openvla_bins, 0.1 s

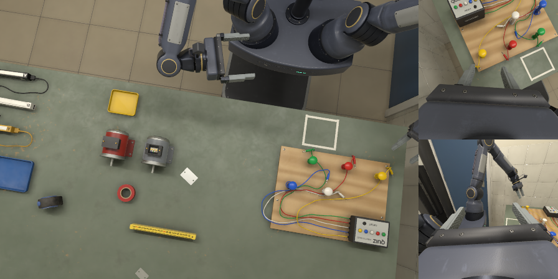R 109 -236 949, 99 -9 8, 10 98 -19, 110. L 633 44 1082, -32 55 77, -78 -61 10, 60. Base. Camera 2056, -1 -15 -99

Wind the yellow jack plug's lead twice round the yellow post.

128 128 128 128 128 128 255 128 127 127 128 128 128 138 128 128 128
